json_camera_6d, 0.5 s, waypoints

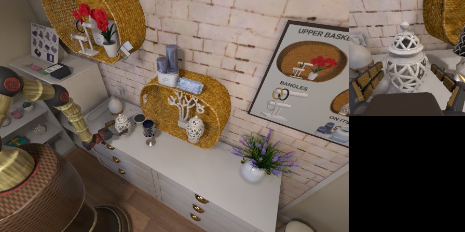R -426 77 1324, 54 -37 76, 83 39 -39, 132. Base. Camera 1113, 0 -71 -70
{"arm": {"position": [-0.426, 0.077, 1.324], "rotation": [0.155, -0.843, -0.515, 0.830, 0.394, -0.394], "gripper": 0.132}, "base": [0.000, 0.000, 0.000]}

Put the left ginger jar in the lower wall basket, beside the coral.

{"arm": {"position": [-0.403, 0.063, 1.354], "rotation": [0.157, -0.844, -0.513, 0.831, 0.394, -0.394], "gripper": 0.132}, "base": [0.000, 0.000, 0.000]}
